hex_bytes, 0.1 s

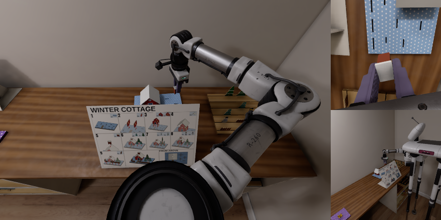R 57 470 491, 0 100 -1, -31 1 95, 21. Base. Head 0 53. Camera 664, 0 80 61, 100 0 0

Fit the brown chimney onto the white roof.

8F08C581D80C802879D7A800800800800800
